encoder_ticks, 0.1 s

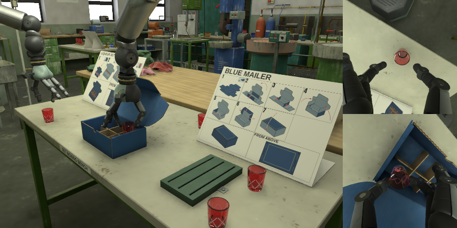R joints 93 18 -117 97 -62 1 38, 488 -69 869, -2 3 -100, -64 77 4, 38, tips 0 -29 145, 23 77 145, 0 27 146, -23 78 145. L joints 99 80 -122 120 -65 -6 61, 374 391 889, 1 -10 -100, -41 91 -9, 60, tips 0 40 145, 23 -103 129, 0 -38 146, -23 -103 129. Torso joints 791. Base. Camera -22 -822 1220, 65 68 -33, 72 -69 -1
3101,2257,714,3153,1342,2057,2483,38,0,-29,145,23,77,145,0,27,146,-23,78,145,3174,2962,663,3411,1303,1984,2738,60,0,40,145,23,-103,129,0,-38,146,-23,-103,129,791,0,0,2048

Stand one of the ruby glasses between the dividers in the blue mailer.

3074,2249,703,3130,1360,2038,2469,24,0,-19,142,23,77,145,0,12,142,-23,78,145,3174,2963,663,3411,1304,1983,2738,60,0,40,145,23,-103,129,0,-38,147,-23,-102,129,791,0,0,2048
